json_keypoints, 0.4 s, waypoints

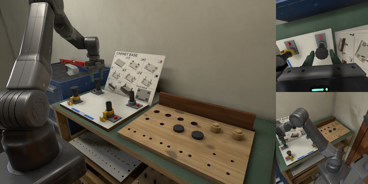R 567 320 121, 0 0 -100, 99 -12 0, 52. Base. Camera -50 -575 443, 69 61 -37, 65 -76 -4
{"arm": {"points": [567.3, 319.6, 241.1, 531.5, 323.7, 121.1, 603.0, 315.3, 121.1]}, "base": [0.0, 0.0, 0.000]}

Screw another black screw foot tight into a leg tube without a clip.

{"arm": {"points": [566.9, 319.4, 240.8, 540.6, 294.2, 121.0, 592.8, 343.8, 120.7]}, "base": [0.0, -0.1, 0.000]}
